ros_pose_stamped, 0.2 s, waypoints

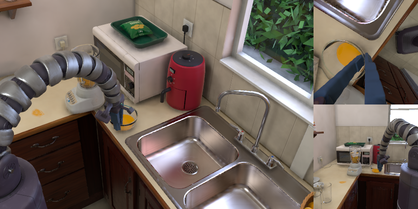R 647 -221 955, 16 -1 -99, -98 9 -16, 6. Camera -550 -627 2133, 76 13 -63, 20 -98 4
pose: {position: {x: 0.6468, y: -0.2207, z: 0.9552}, orientation: {x: -0.670, y: 0.738, z: -0.061, w: 0.056}}
gripper: {position: 0.0061}

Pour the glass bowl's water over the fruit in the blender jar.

pose: {position: {x: 0.6470, y: -0.2211, z: 0.9601}, orientation: {x: -0.670, y: 0.738, z: -0.063, w: 0.058}}
gripper: {position: 0.0002}
